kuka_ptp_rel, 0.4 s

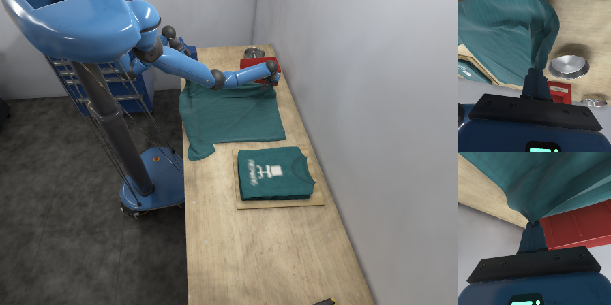R joints 17 43 49 24 -68 -47, 758 -337 977, 50 24 -83, -43 90 1, 3. L joints -26 1 132 20 -108 -12, 399 -19 1059, 21 -46 -86, 76 63 -16, 4. Torso joints 762. Base. Camera -309 -1070 1991, 41 41 -81, 73 -68 3

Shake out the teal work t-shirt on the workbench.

R: PTP_REL {A1 0.67, A2 -1.47, A3 2.43, A4 -1.83, A5 -0.80, A6 2.12}
R: GRIP(0.7)
L: PTP_REL {A1 -2.46, A2 -1.00, A3 0.21, A4 4.60, A5 2.73, A6 11.09}
L: GRIP(0.0)
